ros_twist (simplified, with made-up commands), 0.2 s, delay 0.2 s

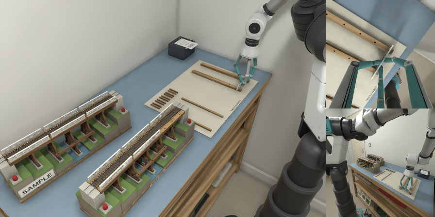R 7 -588 34, 0 0 -100, -74 67 0, 11, tips 0 -3 199, 13 9 200, -14 8 201. Base. Camera 500 481 817, -7 -75 -66, -100 9 0

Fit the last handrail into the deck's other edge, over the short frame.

twist: {linear: {x: 0.016, y: 0.015, z: 0.077}, angular: {x: 0.00, y: 0.00, z: 0.00}}
gripper: {position: 0.000}
thumb: {thumb_x: 0.000, thumb_y: 0.000, thumb_z: 0.000}
index: {index_x: 0.000, index_y: 0.000, index_z: 0.000}
middle: {middle_x: 0.000, middle_y: 0.000, middle_z: 0.000}
cmd_vel: {linear: {x: 0.000, y: 0.000}, angular: {z: 0.00}}
